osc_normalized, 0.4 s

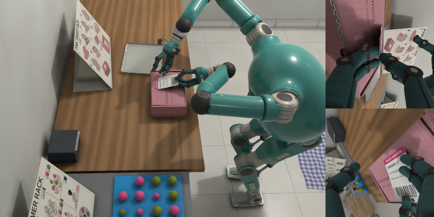R 589 -68 946, 48 51 -72, -47 -54 -70, 69, tips 0 -44 145, 12 43 146, -12 43 147. L 495 -45 909, 93 -9 -35, 34 -4 94, 0, tips 0 7 146, 12 -8 147, -12 -7 146. Base. Camera 628 1215 2094, -3 -67 -74, -100 2 3

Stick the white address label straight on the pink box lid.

[0.067, 0.244, -0.160, 0.000, 0.000, 0.000, -0.11, 0.000, 0.000, 0.000, 0.000, 0.000, 0.000, 0.000, 0.000, 0.000, 0.000, 0.000, 0.000, 0.000, 0.000, 0.000, 1.00, 0.000, 0.000, 0.000, 0.000, 0.000, 0.000, 0.000, 0.000, 0.000, 0.000, 0.000, 0.000]
